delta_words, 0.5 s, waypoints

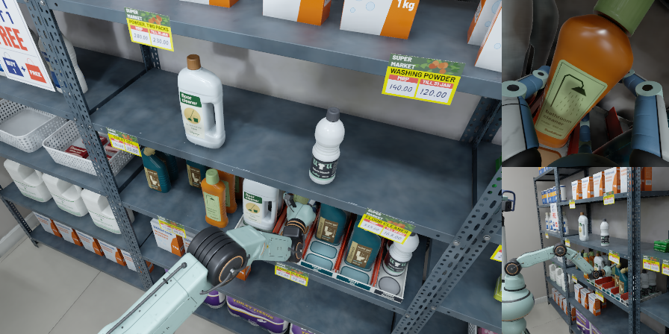R 200 927 848, 36 0 93, 93 2 -36, 92, tips 0 -62 147, 43 24 148, -45 24 147. Base. Camera 1071, 0 69 72, 100 0 0

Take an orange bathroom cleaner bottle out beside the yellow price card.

R left 4 up 8 near 6 tipaway 0 close 15t500521500i490484497m512484497
